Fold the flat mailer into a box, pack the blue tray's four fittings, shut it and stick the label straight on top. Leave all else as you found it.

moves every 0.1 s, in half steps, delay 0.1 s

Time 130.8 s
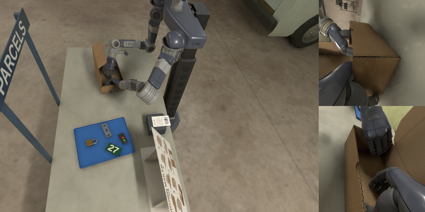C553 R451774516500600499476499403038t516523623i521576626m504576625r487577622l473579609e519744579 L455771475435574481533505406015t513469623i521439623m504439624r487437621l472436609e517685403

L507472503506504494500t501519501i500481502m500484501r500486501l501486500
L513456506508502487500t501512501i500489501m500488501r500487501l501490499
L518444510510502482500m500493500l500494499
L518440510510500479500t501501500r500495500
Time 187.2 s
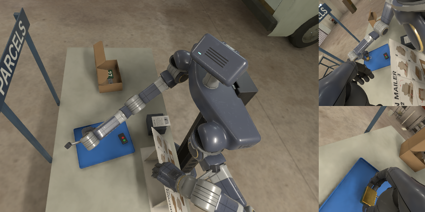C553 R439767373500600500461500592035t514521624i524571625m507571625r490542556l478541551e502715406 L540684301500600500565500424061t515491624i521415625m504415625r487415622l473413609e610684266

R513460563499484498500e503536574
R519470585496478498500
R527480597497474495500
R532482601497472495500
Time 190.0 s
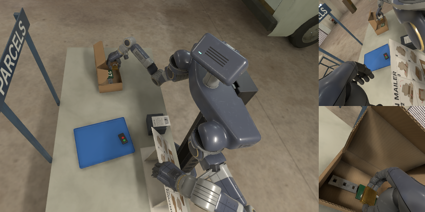C553 R457748511504600501401504484034t515521624i524571625m507571625r490543556l478541551e537727478 L540684301500600500565500424061t515491624i521415625m504415625r487415622l473413609e609684265

R461508532499484506500
R480502513
hold
R502498499
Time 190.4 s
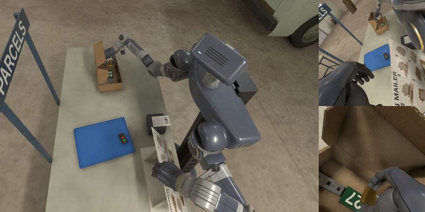C553 R448751519500600500404500472034t515521624i524571625m507571625r490543556l478541551e530719485 L540684301500600500565500424061t515491624i521415625m504415625r487415622l473413609e610684266

hold
R502504499
R495526496
R490550495
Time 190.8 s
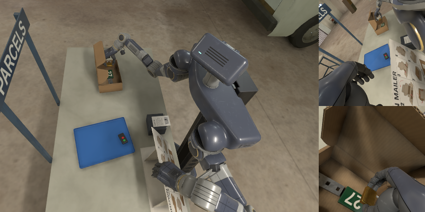C553 R448751519500600500404500472034t515521624i524571625m507571625r490543556l478541551e530719485 L540684301500600500565500424061t515491624i521415625m504415625r487415622l473413609e610684266

R492564495
R497566499
R500558500
R502544499
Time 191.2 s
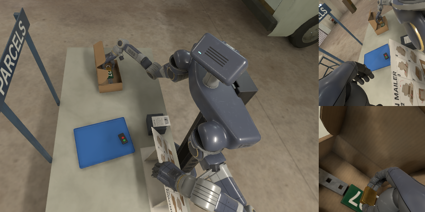C553 R446764519500600500404500472034t515521624i524571625m507571625r490543556l478541551e529721482 L540684301500600500565500424061t515491624i521415625m504415625r487415622l473413609e610684266

R502528499
R502516499t502517496i498491498m499491497
R502506499t501506499i499497499m500497499
Rt500499500i500501500m500501500
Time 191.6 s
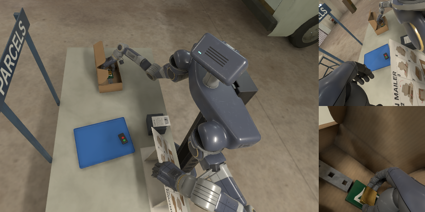C553 R446772519500600500404500472035t515521624i524571625m507571625r490543556l478541551e529722481 L540684301500600500565500424061t515491624i521415625m504415625r487415622l473413609e610684266

Rt500498500i501502500m500502500
Rt500497500i501503500m500504500
Rt500496500i500504500m500505500
Rt500495500i500505500m500507500r500499502l500499501
Rt500497500m500506500r500498506l501498505
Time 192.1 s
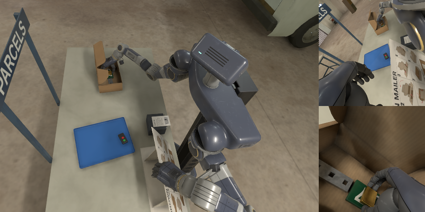C553 R446772519500600500404500472042t515518625i524574625m506574625r490543556l478541551e529722481 L540684301500600500565500424061t515491624i521415625m504415625r487415622l473413609e610684266

Rt500499500m500503500r500500505l500499504
Rm500499500r500499503l500499503
Rr500500502l500500502
Rm500499500r500500502
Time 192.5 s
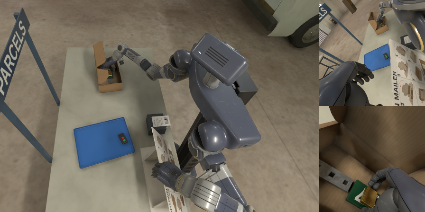C553 R446772519500600500404500472049t515515625i524578625m507579625r490541561l478540555e529722481 L540684301500600500565500424061t515491624i521415625m504415625r487415622l473413609e610684266

Rr500500502l501500502
R501496502r500500502
R501492502r500500502l500500502
R502482499r500500502l500500502
R502476499
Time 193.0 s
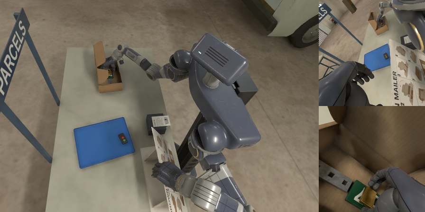C553 R446771519500600500404500472048t515515625i524578625m506578625r490541564l478539558e529722481 L540684301500600500565500424061t515491624i521415625m504415625r487415622l473413609e610684266

R503482501r500499501
Rr500499501
hold
hold
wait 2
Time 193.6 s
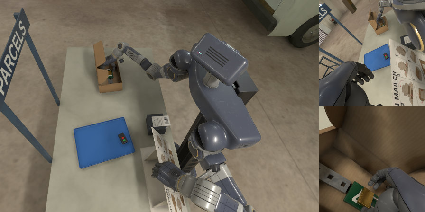C553 R446768519500600500404500472048t515515625i524578625m506578625r490540566l478539559e529721481 L540684301500600500565500424061t515491624i521415625m504415625r487415622l473413609e610684266

R501498497
hold
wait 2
R504478499
R511456498500498500500
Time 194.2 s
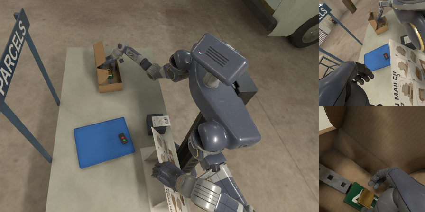C553 R446768518500600500404500472048t515515625i524578625m506578625r490540566l478539559e529722481 L540684301500600500565500424061t515491624i521415625m504415625r487415622l473413609e610684266

R522436493501494502500
R535430484502490503500t500496500i500505500m500504500
R552438466505482504500t500488500i500513500m500513500e540520495
R567454449506474506500t500481500i499518500m500519500
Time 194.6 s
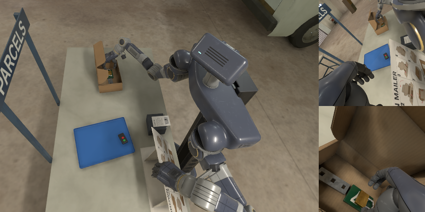C553 R450756517498600501405499468049t515514625i524579625m506579625r490540566l478539559e532723482 L540684301500600500565500424061t515491624i521415625m504415625r487415622l473413609e610684266

R572468434506468506500i499515500
R569478427506466506500
R563486421503464505500i500503500
R555492416502462503500
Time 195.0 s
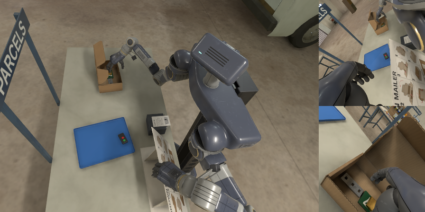C553 R464748504493600506414497449086t515496625i523597625m507597625r490540566l478539559e542730476 L540684301500600500565500424061t515491624i521415625m504415625r487415622l473413609e609684266

R549498413502462503500
R543504412501462502500
R536508408498462501500e520520465
R530512407498462501500
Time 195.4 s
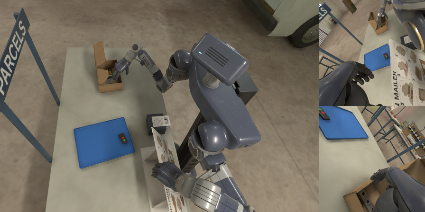C553 R474747485488599506432496427088t515495625i523598625m507598625r490540566l478539559e548736467 L540684301500600500565500424061t515491624i521415625m504415625r487415622l473413609e609684265

R524514405497462499500
R521516403499462498500
R518516403499464498500
R516518404498464497500
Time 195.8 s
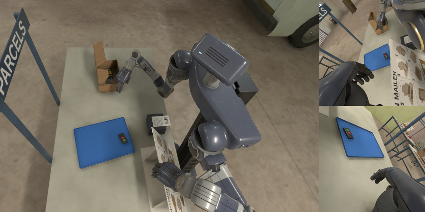C553 R479750464487599502455496411088t515495625i523598625m507598625r490540566l478539559e551740459 L540684301500600500565500424061t515491624i521415625m504415625r487415622l473413609e609684265

R513518403498464497500
R511516402498464497500
R509516404499464496500
R508516402499464496500e490500499
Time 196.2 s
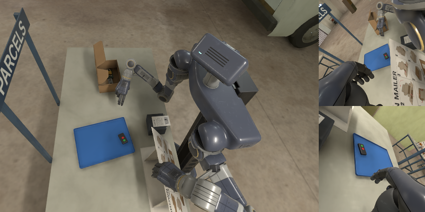C553 R482754443489599498481496402088t515495625i523598625m507598625r490540566l478539559e551742453 L540684301500600500565500424061t515491624i521415625m504415625r487415622l473413609e609684265

R508512402499464496500
R508510402501464497500
R509508404501464497500
R509506404502464496500
